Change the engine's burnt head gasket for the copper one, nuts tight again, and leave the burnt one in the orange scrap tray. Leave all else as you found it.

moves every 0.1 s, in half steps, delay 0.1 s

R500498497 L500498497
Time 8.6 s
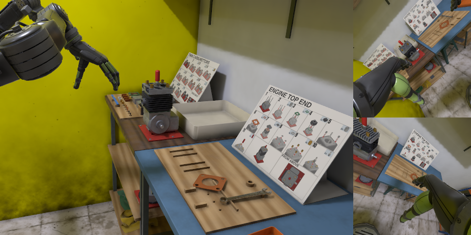C521 R441565477500600500599500516096t515488623i521606624m504606625r487607622l472604602e432529398 L394556545500600500401500484096t515512623i521394624m504394625r487393622l472396602e310544572

R500494497 L500492497
R500482497e500482503 L500480497e499484499
R499466499e500466503 L500466497e496466499
R499452499e500456503 L500452497e500456500
R498446496e497452503 L500444497e506456503
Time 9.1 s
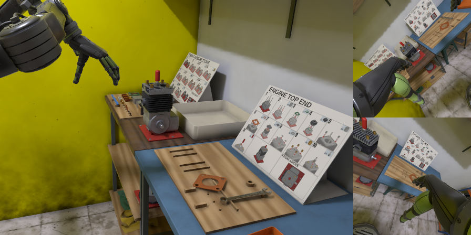C521 R441558477500600500599500516096t515488623i521606624m504606625r487607622l472604602e432522398 L394549545500600500401500484096t515512623i521394624m504394625r487393622l472396602e311538572

R498450496e499454501 L500450497e503458500
R500456497e500458503 L498456496e499460499
R499458499e500458503 L498456496e499460499
R499458499e500460503 L500458497e499460499
R497460497e500462503 L500460497e499462499
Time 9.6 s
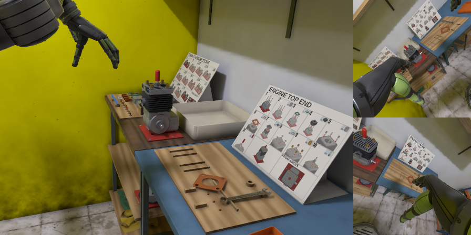C521 R442545477500600500599500516096t515488623i521606624m504606625r487607622l472604602e432510398 L394537545500600500401500484096t515512623i521394624m504394625r487393622l472396602e312526572

R498468496e501466501 L497466497e491464498
R498482496e503476503 L497480497e488474495
hold
R497500497
hold
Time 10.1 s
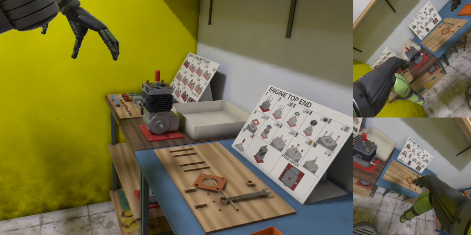C521 R442542477500600500599500516096t515488623i521606624m504606625r487607622l472604602e432505398 L394533545500600500401500484096t515512623i521394624m504394625r487393622l472396602e310521572

hold
hold
E488501
E461503
E428505
E403507
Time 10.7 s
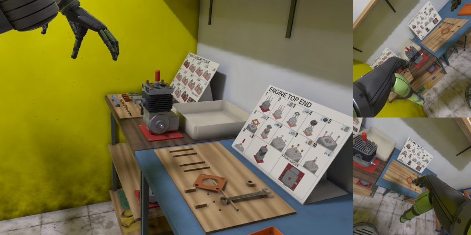C521 R442541477500600500599500516096t515488623i521606624m504606625r487607622l472604602e432505398 L394533545500600500401500484096t515512623i521394624m504394625r487393622l472396602e310521572

L498498496 E395508
E407507
E438505
hold
hold
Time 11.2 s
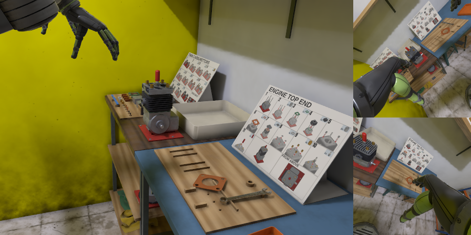C521 R442541477500600500599500516096t515488623i521606624m504606625r487607622l472604602e432505398 L394533545500600500401500484096t515512623i521394624m504394625r487393622l472396602e310521572

hold
hold
hold
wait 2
B504500502
B512500505
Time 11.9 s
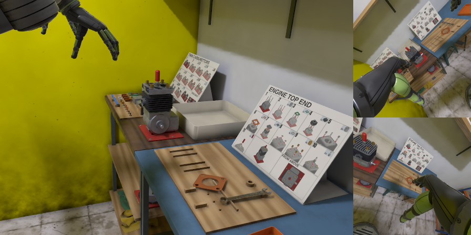C521 R442541477500600500599500516096t515488623i521606624m504606625r487607622l472604602e433505398 L394533545500600500401500484096t515512623i521394624m504394625r487393622l472396602e311521572

B521500508
B530499512
B539499516
B546499518
B550500520
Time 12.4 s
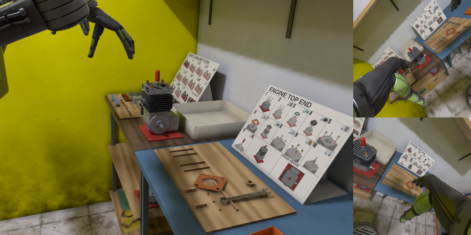C521 R458541485500600500598500521096t515488623i521606624m504606625r487607622l472604602e453505405 L407533550500600500402500479096t515512623i521394624m504394625r487393622l472396602e322521573

B554500522
B556500523
B556500522
B554500522
B551499521
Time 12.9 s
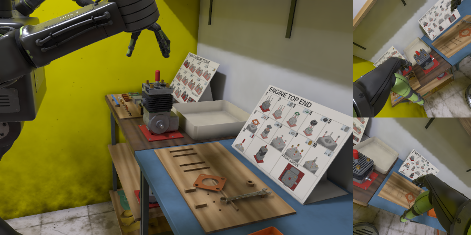C521 R484541500500600500596500529096t515488623i521606624m504606625r487607622l472604602e485505420 L428533561500600500404500471096t515512623i521394624m504394625r487393622l472396602e341521576

B546499519
B539499516
B532500513
B524500509
B514500506
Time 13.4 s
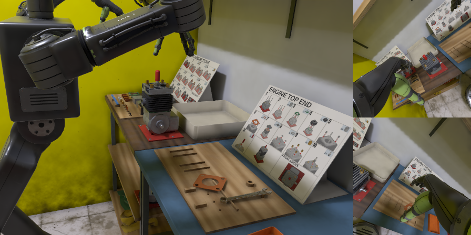C521 R501541511500600500594500534096t515488623i521606624m504606625r487607622l472604602e507505432 L441533569500600500406500465096t515512623i521394624m504394625r487393622l472396602e353521578

B505499502
hold
hold
hold
hold
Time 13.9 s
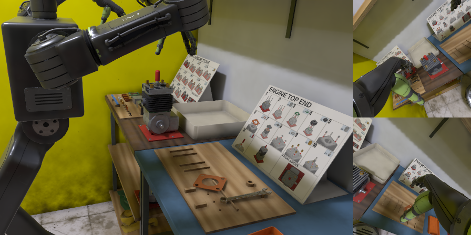C521 R501541511500600500594500535096t515488623i521606624m504606625r487607622l472604602e508505432 L441533569500600500406500465096t515512623i521394624m504394625r487393622l472396602e354521579

hold
hold
hold
hold
hold
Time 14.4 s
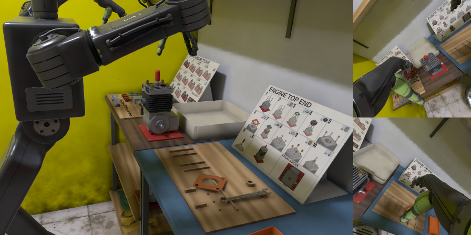C521 R502541512500600500594500535096t515488623i521606624m504606625r487607622l472604602e508505432 L442533569500600500406500465096t515512623i521394624m504394625r487393622l472396602e354521579

hold
Li499500500m500508500r500503501
Li497500500m500530494r500525500l501510505
Li495500500m501553474r501555484l504540505
Li495500500m502551453r502559458l507562483
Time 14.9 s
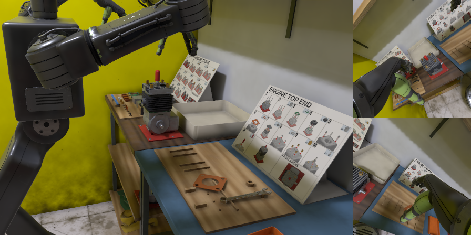C521 R502541512500600500594500535096t515488623i521606624m504606625r487607622l472604602e508505432 L442533570500600500406500465087t515512623i518395624m504427618r488422620l473410609e354521579

Lm502530457r502538446l506552457
Lm501509475r501512462l503524456
Ll500502474
Ll500500493
Lr501500499l501500498
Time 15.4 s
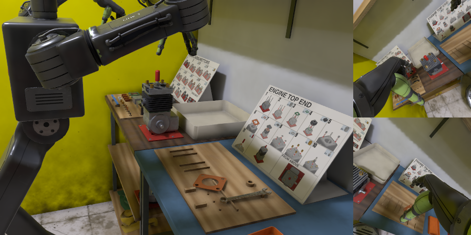C521 R502541512500600500594500535096t515488623i521606624m504606625r487607622l472604602e508505432 L442533569500600500406500465072t515512623i515395624m506456575r489460567l478462562e354521579

Ri499500500m500496500 Ll501500498
Ri497500500m500476497r500484501l500495502
Ri496500500m501449480r500456492l502471507
Ri495500500m502445456r502438465l506442491
Rm502466457r503453448l507442463
Rm501488474r502479458l505468455
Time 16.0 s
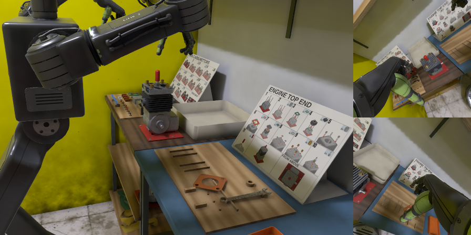C521 R502541512500600500594500535074t515488623i516605624m505548594r488549601l475557603e508505432 L442533569500600500406500465072t515512623i515395624m506456575r490460566l479461560e354521579

Rm501497492l501493470
Rm500499495l500500490
Rr500500498l501500498
Rr500500498l501500498
Rm500500499r500500498 L503500497498500499500
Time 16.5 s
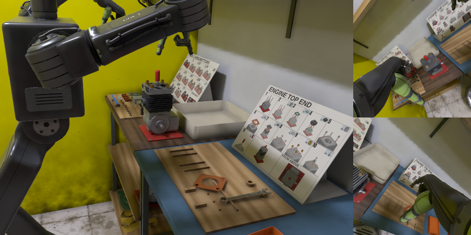C521 R502541512500600500594500535072t515488623i515605624m506544575r490540569l479539563e508505432 L442533569500600500406500465072t515512623i515395624m506456575r490460566l479461560e354521579

Rr500500498l500500498 L512508496496502499500e511512510
Rl500500498 L524514492493506495500e525524520
Rl500500498 L535520487491508495500e531532526
Rr500501499 L545526482491510497500e542530530
L556530476489512496500e553534534
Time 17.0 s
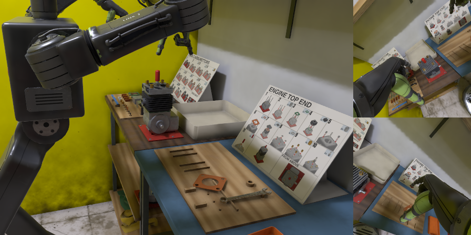C521 R502541512500600500594500535072t515488623i515605624m506544575r490540567l479539560e508505432 L448537568503600494405501469072t515512623i515395624m506456575r490460566l479461560e362527585

L564530464491516495500e566534535
L568528453493518495500
L570528443496520499500e586520527
Re499496502 L569526434501522498500e589506524
L565524428504522499500e586494514
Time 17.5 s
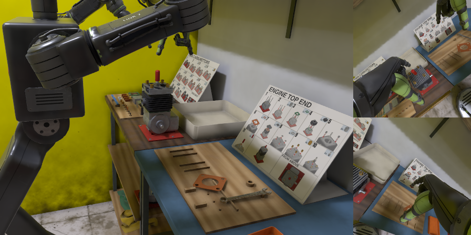C521 R502541512500600500594500535072t515488623i515605624m506544575r490540566l479539560e508505432 L467546556503599486401501486072t515512623i515395624m506456575r490460566l479461560e385534593

L555522426506522500500e586486508
L547520430508520501500e580480504
L538516437511518500500e571476498
L528514446513516498500e560472494
L520512458513512500500e547474494
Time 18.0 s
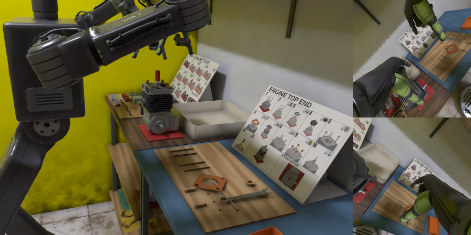C521 R502541512500600500594500535072t515488623i515605624m506544575r490540566l479539560e508505432 L481552538500600494400501506072t515512623i515395624m506456575r490460566l479461560e407527594

L514510469508508501500e534480493
L508506479504506499500e518490496
L502500490
hold
hold
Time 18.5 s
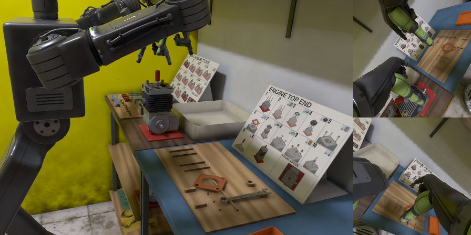C521 R502541512500600500594500535072t515488623i515605624m506544575r490540566l479539560e508505432 L484555533500600499401500512072t515512623i515395624m506456575r490460566l479461560e412524593

hold
L499498496502500501500
hold
L499498497
hold
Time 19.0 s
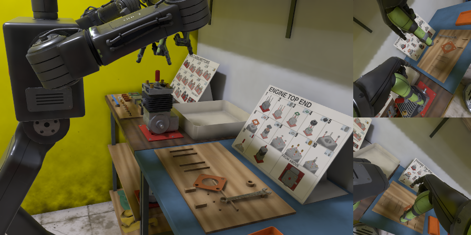C521 R502541512500600500594500535072t515488623i515605624m506544575r490540566l479539560e508505432 L484555533500600500401500512072t515512623i515395624m506456575r490460566l479461560e412524593

R499498497500498500500
R498498499500494500500
R498500499502490501500
R498500499502486501500e502498488
R499498502501482503500
